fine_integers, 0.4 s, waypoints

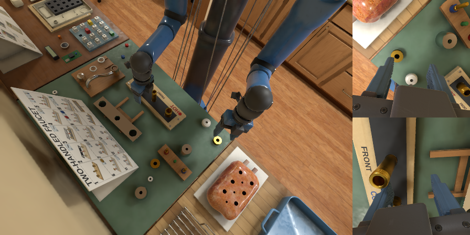R 270 -238 950, 0 1 -100, 95 -31 0, 66. L 380 135 1052, 18 -5 -98, 12 -99 7, 58. Base. Camera 679 -65 1702, -42 0 -91, -28 95 13
27047,-23779,94973,-25429,-18366,-43,6561,38019,13477,105163,30593,1953,2752,5800,0,0,0

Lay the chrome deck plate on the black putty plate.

39853,-31519,94794,-26537,-16776,33,6561,38104,13474,105135,30596,1953,2738,5800,-4,6,0
